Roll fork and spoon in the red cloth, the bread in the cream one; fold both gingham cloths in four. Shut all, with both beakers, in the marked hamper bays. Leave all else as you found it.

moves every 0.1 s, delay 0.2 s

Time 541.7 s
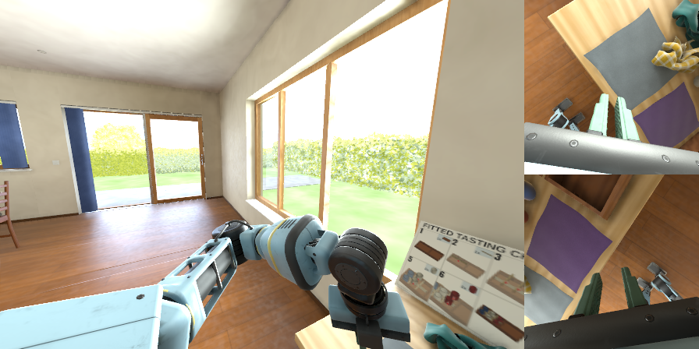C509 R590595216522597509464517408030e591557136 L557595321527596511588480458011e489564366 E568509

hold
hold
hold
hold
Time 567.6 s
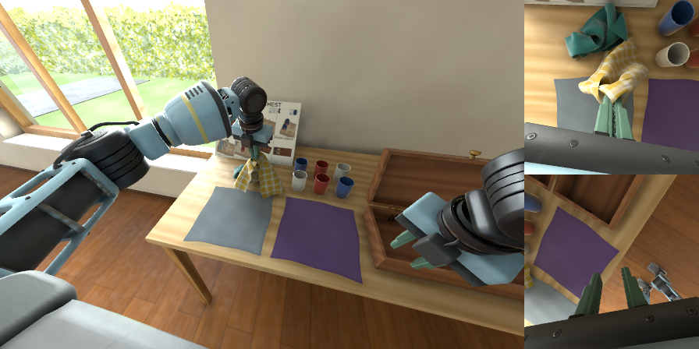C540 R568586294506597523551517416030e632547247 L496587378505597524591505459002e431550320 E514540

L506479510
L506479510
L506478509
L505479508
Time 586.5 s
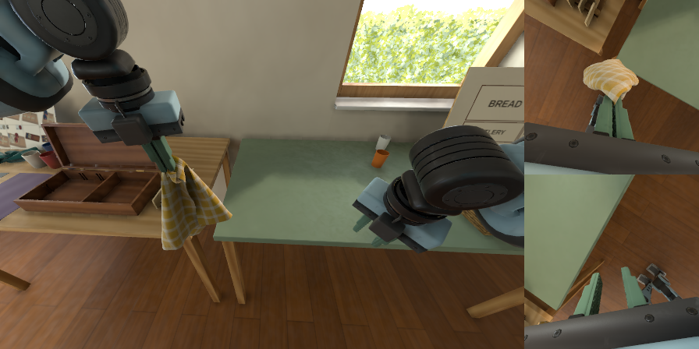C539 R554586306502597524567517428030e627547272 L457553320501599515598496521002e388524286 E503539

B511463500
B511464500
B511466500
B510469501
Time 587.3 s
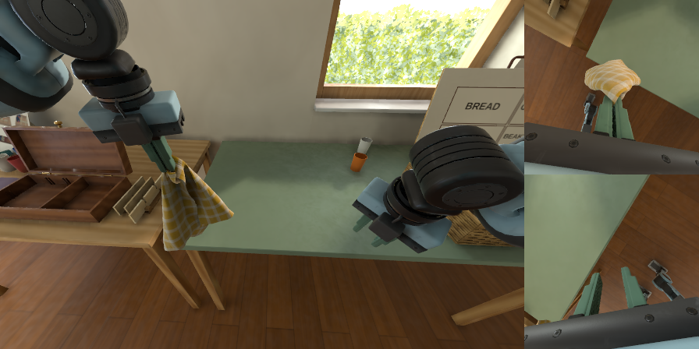C539 R554586306502597524567517428030e627547272 L457553320500599515598496521002e388524286 E503539

B504485500
B503489500
B503493500
hold
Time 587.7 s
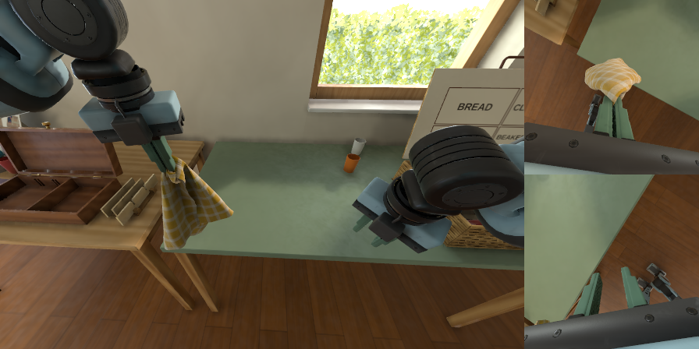C539 R554586306501597524567517428030e627547272 L457553320500599515598496521002e388524286 E503539

hold
hold
hold
hold
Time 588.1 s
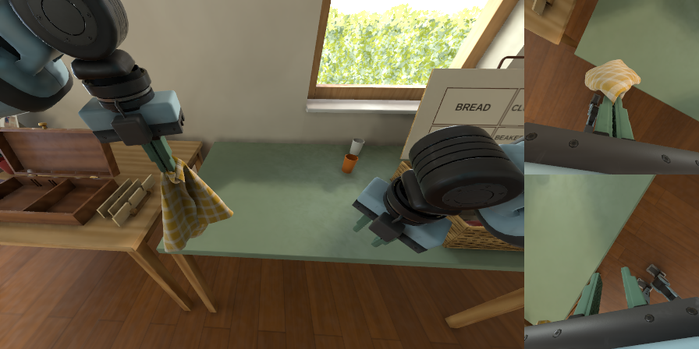C539 R554586306502597524567517428030e627547272 L457553320500599515598496521002e388524285 E503539

hold
hold
hold
hold
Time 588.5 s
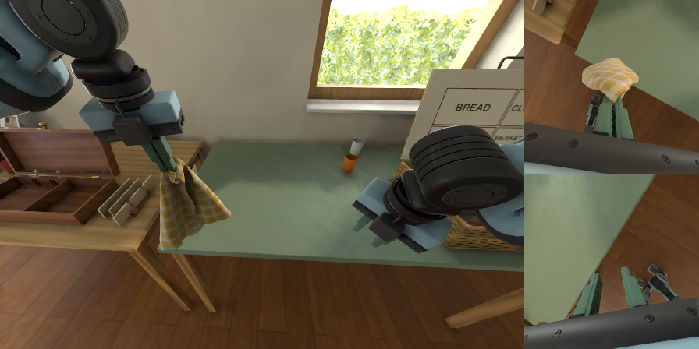C539 R554586306502597524567517428030e627547273 L457553320500599515598496521002e388524286 E503539

hold
hold
hold
hold
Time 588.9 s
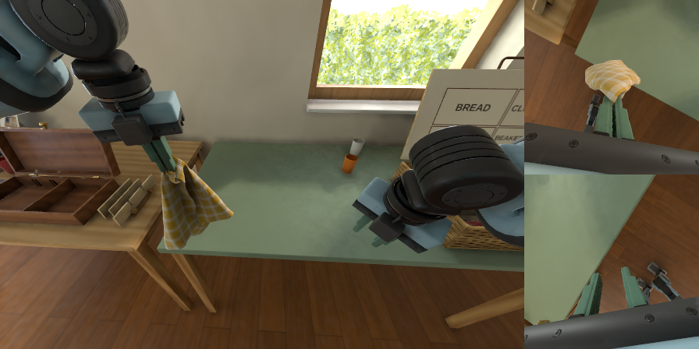C539 R554586306502597524567517428030e627547273 L457553320500599515598496521002e388524286 E503539

hold
hold
hold
hold
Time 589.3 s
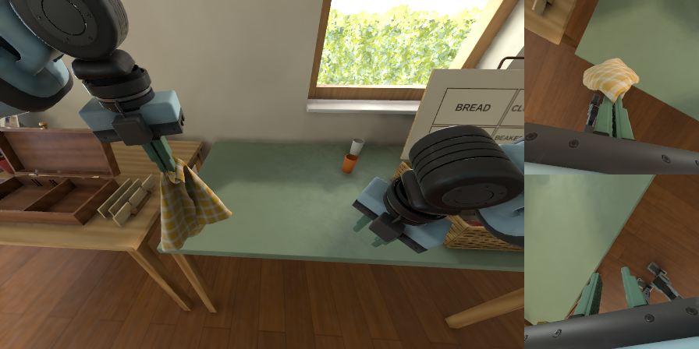C539 R554586306502597524567517428030e627547273 L457553320500599515598496521002e388524286 E503539

hold
hold
hold
hold
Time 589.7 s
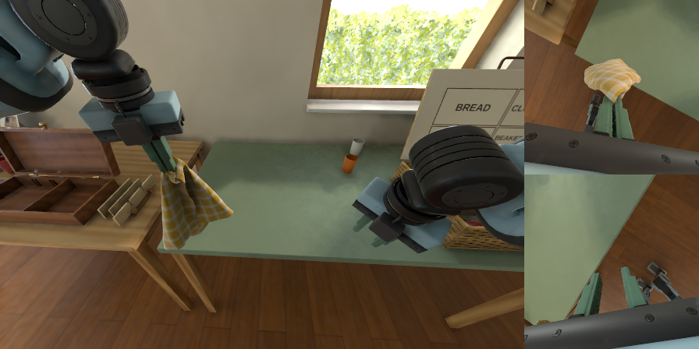C539 R554586306502597524567517428030e627547273 L457553320500599515598496521002e388524286 E503539

hold
hold
hold
hold
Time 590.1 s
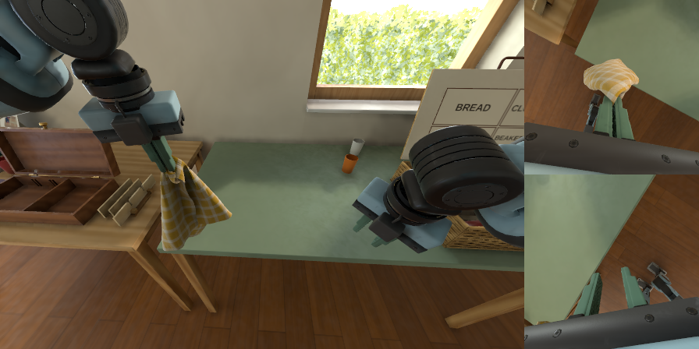C539 R554586306502597524567517428030e627547273 L457553320500599515598496521002e388524286 E503539

hold
hold
hold
L506505498
L513511495499500500500
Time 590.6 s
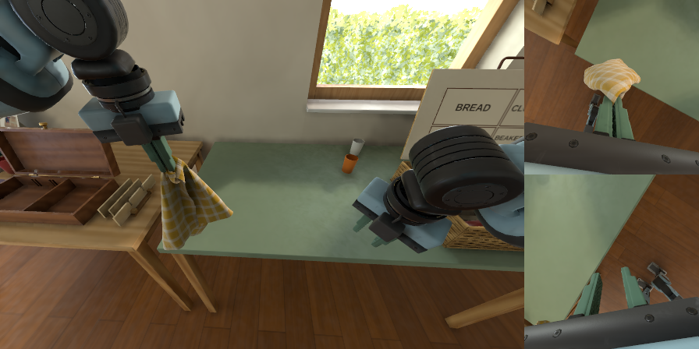C539 R554586306502597524567517428030e627547273 L457553320500599515598496521002e388524286 E503539

L520516492498501500500
L524519491497501500500
L525522490497501500500
L526522491498501500500
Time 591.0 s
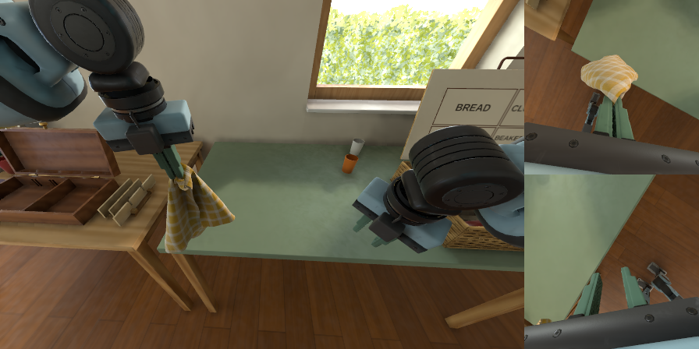C539 R554586306502597524567517428030e627547273 L462557318501599514598497521002e391524288 E503539

L524523497498501500500e517505512
L522524503497501500500e518506512
L521526507497500500500e519510513
L520525510497500500500e517511512
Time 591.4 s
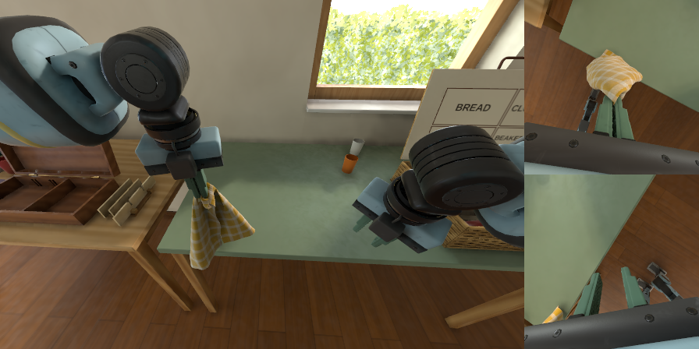C539 R554586306502597524567517428030e627547273 L472567315500599510598498519002e398527294 E503539

L517526514
L513525518
L508524522
L505523525
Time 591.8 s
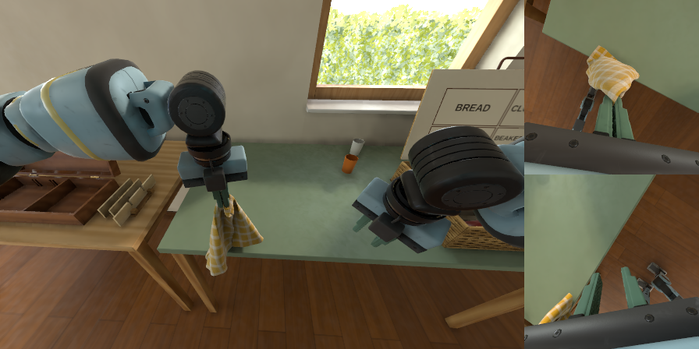C539 R554586306502597524567517428030e627547273 L481578320500600505598499519002e406532299 E503539

L504522526502499500500
L504522526
L504523526502500500500
L503523526e509509504
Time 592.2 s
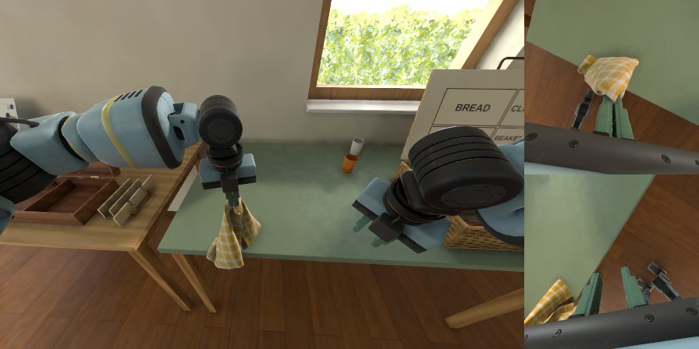C539 R554586306502597524567517428030e627547273 L484588330500600506598499520002e410538302 E503539

L503522527503500500500
L503520529505500500500
L503519528505500500500
L502520529505500500500
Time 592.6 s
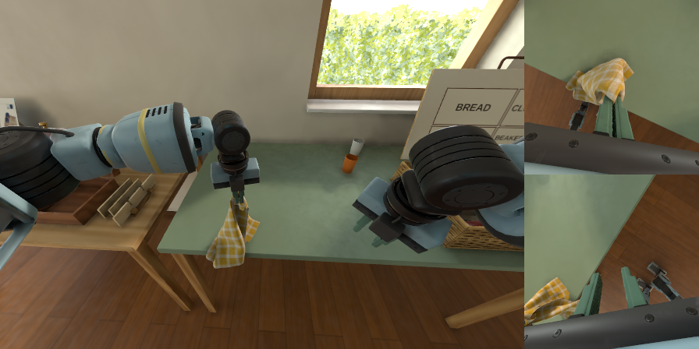C539 R554586306502597524567517428030e627547273 L486598341500600508598498520002e415542304 E503539

L502520529505500499500
L502521528504500499500
L502520528504500500500
L503520529505500500500e517509503
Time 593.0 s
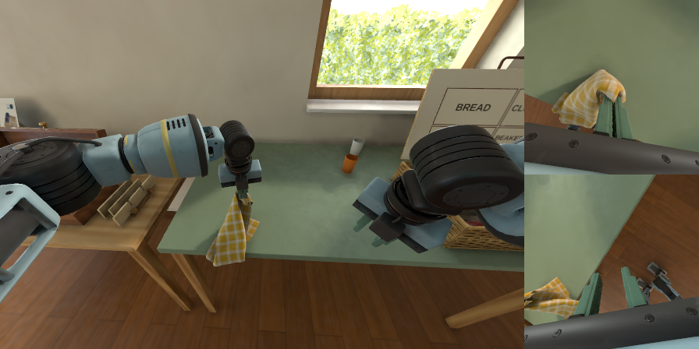C539 R554585306502597524567517428030e627547273 L487606354501599515598496519002e420547306 E503539

L503519529506500500500
L502519530506500500500
L502519530506500500500
L503518530506500500500
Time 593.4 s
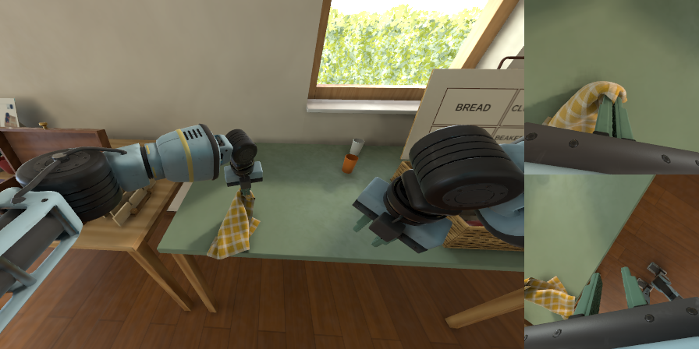C539 R554586306502597524567517428030e627547273 L488615366501598521598495519002e427552307 E503539

L503518530506500500500
L503518529506500500500
L503515524505500499500
L502510518504500499500
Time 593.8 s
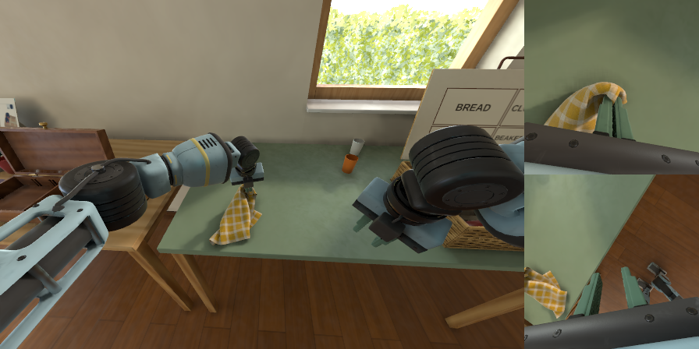C539 R554586306502597524567517428030e627547273 L489623379501596529598493518002e437558307 E503539

L501506510
hold
hold
hold
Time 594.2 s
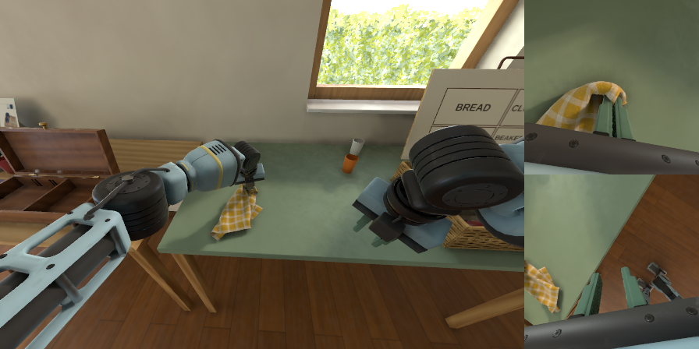C539 R554586306502597524567517428030e627547273 L490628387502594534598491518002e445563306 E503539

hold
L499504500500500501513
L499507500500500501528
L500506499
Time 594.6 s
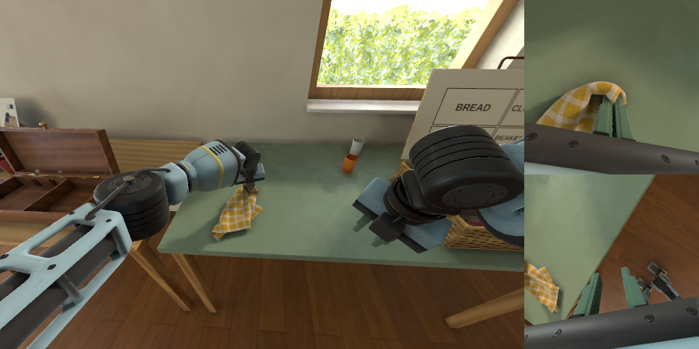C539 R554586306502597524567517428030e627547273 L490628387502594534598491518002e445563306 E503539

hold
hold
L500499500
L500491499
L500484498
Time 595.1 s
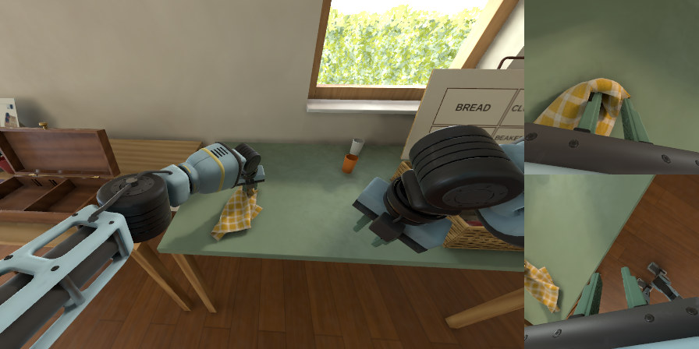C539 R554586306502597524567517428030e627547273 L490630387501594534598492518030e446564306 E503539

L500488498
L500496499
hold
hold
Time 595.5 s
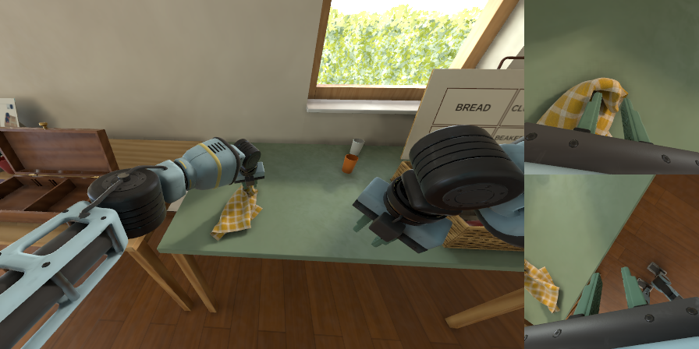C539 R554586306502597524567517428030e627547273 L490626387501594534598492518030e444561307 E503539

R496502504500498500496 L498493498499498499500
R492505510499495499500 L497484495499496498500e489487502
R488508515498493498500 L495476492498495498500
R485509518498492498500 L493473490496493498496
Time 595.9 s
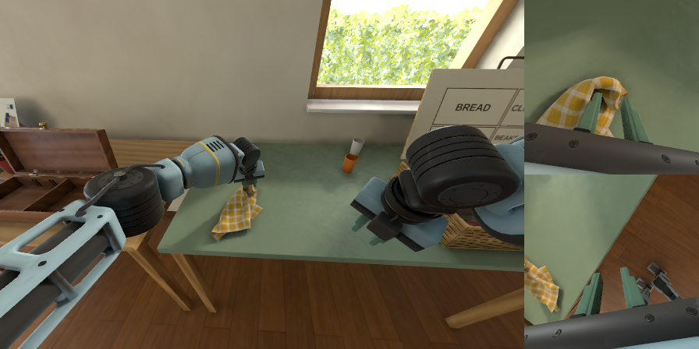C539 R553586307501597524569516429026e626547273 L489623386501594534598492520030e443561307 E503539

R484510519499491499500 L491479487495490497500
R484510520499491499500 L491486485496488497500
R484510520499491498500 L490493483496487497500
R483510520498491498500 L490496482496486497500
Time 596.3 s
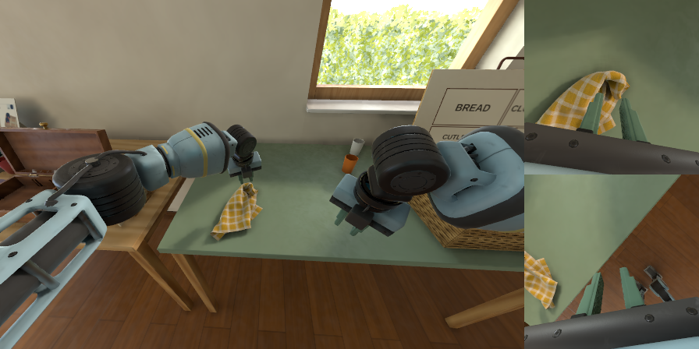C539 R547591315501598521578513438026e620549280 L486614381501596529594489532026e436554308 E503539

R483510519498491498500 L489497482496486497500
R483510519499491499500 L489498482496486497500
R483510519500491499500 L490497482496485497500e482494497
R483510519499491499500 L490497482496485497500
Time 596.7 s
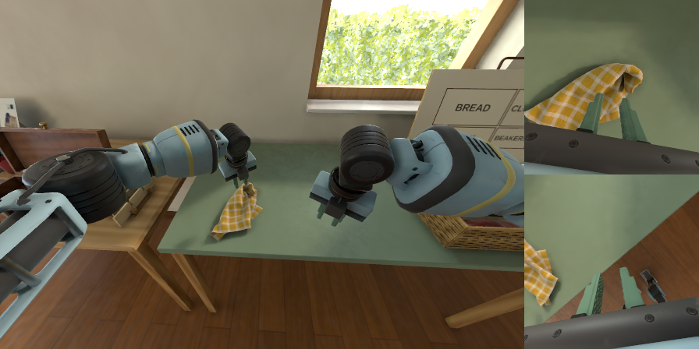C539 R540595324501598519585509449026e612551286 L482612373500597524585488551026e427553307 E503539

R483510519499491499500 L490497482496486498500
R483509519499491499500 L490497482496486498500
R483510519499491498500 L490497482497486497500
R483510519499490498500 L490497482496486497500
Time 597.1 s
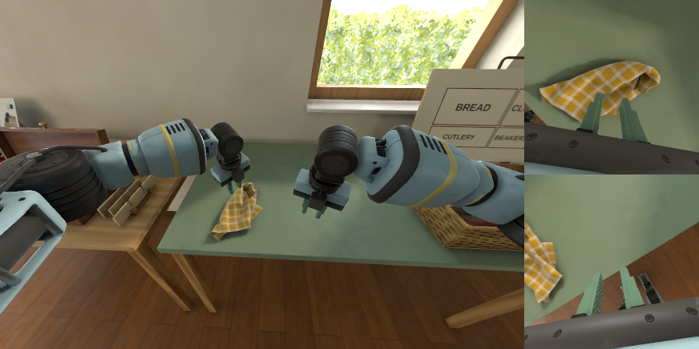C539 R532599332500599517592506461026e604553291 L477610365499598518571488569026e420551306 E503539

R483510519499490499500e479500509 L490498482496485497500
R483510519499491499500 L490498482496485497500
R483510519500491499500 L490500482496486498500
R483512518499491499500 L491504481497486498500
